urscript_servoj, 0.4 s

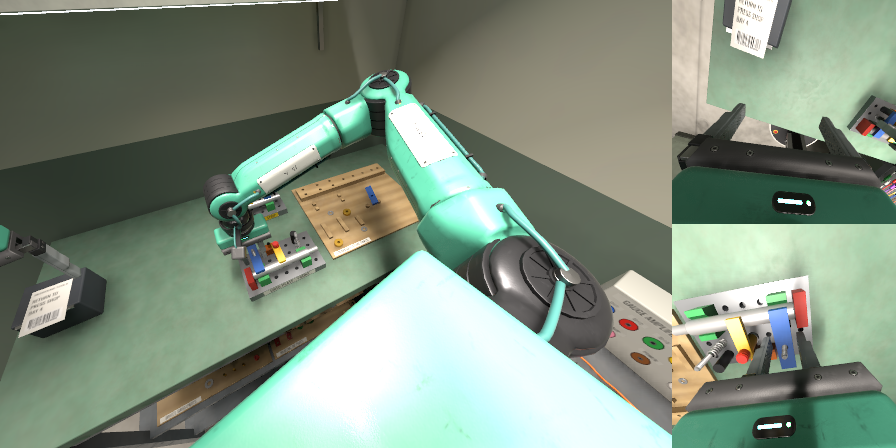R joints 99 31 -111 112 -89 72 91, 507 -97 941, 0 0 -100, 19 98 0, 36. L joints 98 49 -87 105 -83 97 -123, 566 239 1093, 0 0 -100, 0 -100 0, 110. Torso joints 655. Base. Head -40 48. Camera 116 -50 1444, 51 -43 -75, -64 -77 0
servoj([1.7327, 0.5386, -1.9379, 1.9596, -1.5529, 1.2598, 1.5839]) # right
rq_move(171) # right
servoj([1.7056, 0.8466, -1.5139, 1.8379, -1.4440, 1.6975, -2.1393]) # left
rq_move(0) # left
set_torso([0.655])
set_base([0.000, 0.000, 0.0000])
set_head([-0.6949, 0.8428])

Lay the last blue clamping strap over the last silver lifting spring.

servoj([1.7999, 0.5729, -1.9126, 1.9832, -1.4843, 1.3008, 1.5563]) # right
servoj([1.7052, 0.8468, -1.5142, 1.8396, -1.4446, 1.6968, -2.1381]) # left
set_base([0.000, 0.000, 0.0002])
